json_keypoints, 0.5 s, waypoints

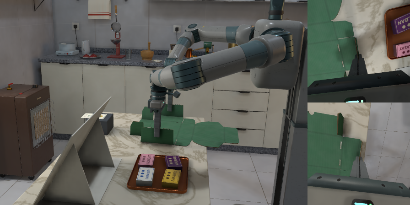R 539 -190 50, 0 -1 -100, -2 -100 1, 2. L 548 214 51, 1 2 -100, 3 100 2, 2. Base. Camera 341 1572 595, 16 -95 -28, -99 -17 2
{"right": {"points": [539.6, -188.7, 170.0, 539.6, -178.7, 49.9, 539.1, -200.7, 50.1]}, "left": {"points": [547.8, 211.6, 171.5, 548.7, 225.1, 51.7, 548.2, 203.1, 51.3]}, "base": [0.0, 0.0, 0.000]}

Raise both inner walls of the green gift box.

{"right": {"points": [543.3, -194.1, 210.0, 542.5, -183.6, 90.0, 543.4, -203.6, 90.0]}, "left": {"points": [524.8, 178.3, 211.1, 524.0, 188.7, 91.2, 524.9, 168.7, 91.1]}, "base": [0.0, 0.2, 0.001]}
